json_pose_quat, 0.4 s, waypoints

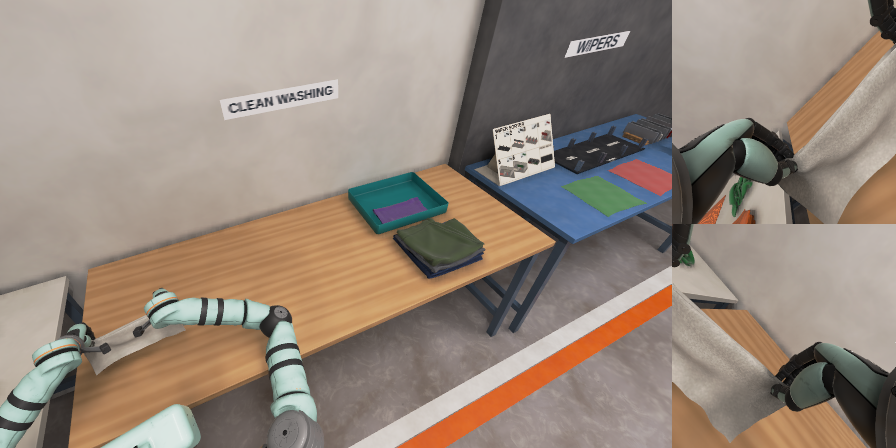R 667 -108 215, 26 0 -97, 96 -8 26, 3, tips 14 36 102, 17 51 105, 4 51 104. L 682 94 214, 26 -1 -97, -96 8 -26, 2, tips 14 -36 103, 17 -50 105, 4 -50 105. Base. Camera -132 -166 1064, 61 -45 -65, -60 -80 -2
{"right": {"position": [0.667, -0.108, 0.215], "rotation": [0.090, 0.730, 0.671, 0.094], "gripper": 0.003, "thumb": [0.014, 0.036, 0.102], "index": [0.017, 0.051, 0.105], "middle": [0.004, 0.051, 0.104]}, "left": {"position": [0.682, 0.094, 0.214], "rotation": [0.094, -0.673, 0.728, -0.094], "gripper": 0.002, "thumb": [0.014, -0.036, 0.103], "index": [0.017, -0.050, 0.105], "middle": [0.004, -0.050, 0.105]}, "base": [0.000, 0.000, 0.000]}

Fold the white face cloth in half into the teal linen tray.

{"right": {"position": [0.696, -0.100, 0.260], "rotation": [0.159, 0.690, 0.686, 0.164], "gripper": 0.000, "thumb": [0.016, 0.058, 0.090], "index": [0.017, 0.034, 0.097], "middle": [0.004, 0.043, 0.101]}, "left": {"position": [0.697, 0.102, 0.259], "rotation": [0.161, -0.688, 0.689, -0.162], "gripper": 0.000, "thumb": [0.016, -0.059, 0.091], "index": [0.017, -0.031, 0.096], "middle": [0.004, -0.040, 0.101]}}
